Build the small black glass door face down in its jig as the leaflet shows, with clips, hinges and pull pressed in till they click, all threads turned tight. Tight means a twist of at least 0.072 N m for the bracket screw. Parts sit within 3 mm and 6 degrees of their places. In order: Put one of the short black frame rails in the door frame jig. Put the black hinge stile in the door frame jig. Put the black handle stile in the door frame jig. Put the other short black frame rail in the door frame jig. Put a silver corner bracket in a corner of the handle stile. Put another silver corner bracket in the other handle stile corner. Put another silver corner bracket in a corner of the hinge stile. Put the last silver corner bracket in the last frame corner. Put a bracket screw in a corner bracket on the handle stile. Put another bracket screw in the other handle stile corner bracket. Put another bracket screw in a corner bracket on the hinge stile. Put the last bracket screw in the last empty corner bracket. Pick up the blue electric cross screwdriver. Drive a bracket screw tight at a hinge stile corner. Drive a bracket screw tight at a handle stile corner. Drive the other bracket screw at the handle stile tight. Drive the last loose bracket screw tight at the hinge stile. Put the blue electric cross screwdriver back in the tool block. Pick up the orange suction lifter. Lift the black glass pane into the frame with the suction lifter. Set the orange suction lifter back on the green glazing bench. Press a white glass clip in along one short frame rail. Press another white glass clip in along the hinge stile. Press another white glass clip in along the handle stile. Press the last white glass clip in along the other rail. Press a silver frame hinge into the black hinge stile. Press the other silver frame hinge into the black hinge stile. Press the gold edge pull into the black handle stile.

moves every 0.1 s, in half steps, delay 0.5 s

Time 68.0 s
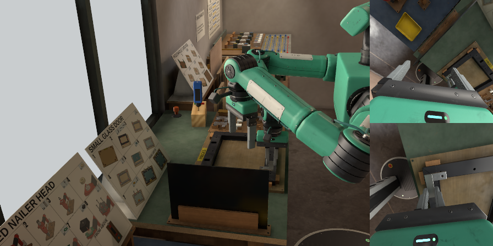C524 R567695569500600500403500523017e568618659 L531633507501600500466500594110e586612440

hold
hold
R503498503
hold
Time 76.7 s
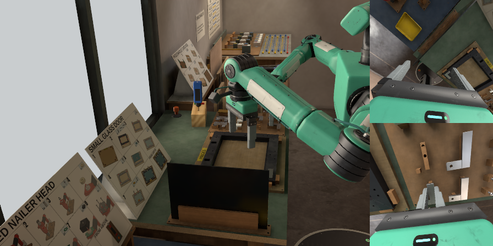C524 R591705683501600500523500597017e653624746 L531633508501600500466500594110e586612440

R497450484
R492454473
R483462451
R475468429e415470482
R469474410500500503500e392468468
R465482403e382472457
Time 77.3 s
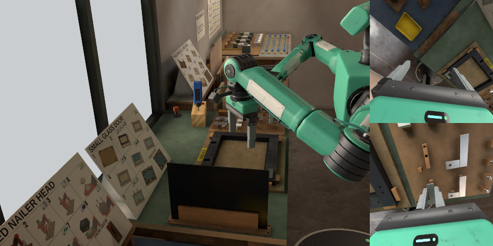C524 R590698681501600500523500597017e653622746 L532633508501600500466500594110e586612440

R468492409
R474502425
R482512446
R489522467
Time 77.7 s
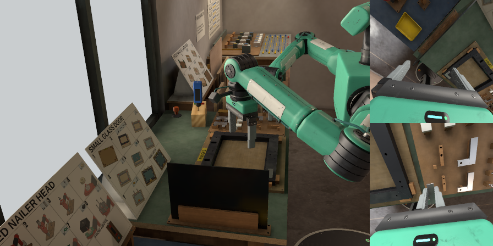C524 R585691668500600500523500597017e637617742 L531633508501600500466500594110e586612440

R497528484
R502528496
R503518500
hold
